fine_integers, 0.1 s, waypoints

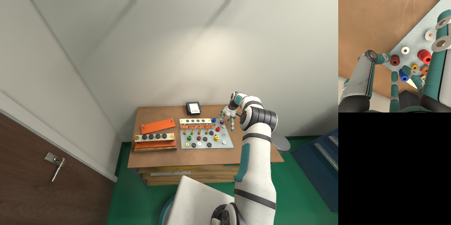R 766 20 923, 0 0 -100, -22 98 0, 39, tips 0 -28 146, 112 -36 129, 16 22 146, -16 22 147, -112 -36 129. Base. Camera 15 217 1739, 60 25 -76, 39 -92 0
76606,2042,92268,-3442,31199,-28,3889,0,-2767,14635,11244,-3648,12912,1587,2229,14631,-1610,2205,14653,-11246,-3647,12910,0,0,0

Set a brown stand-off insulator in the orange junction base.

76636,2092,89846,-3444,31206,-26,3984,0,-2732,14613,11272,-3743,12925,1600,2264,14644,-1640,2228,14667,-11216,-3642,12927,19,-12,1
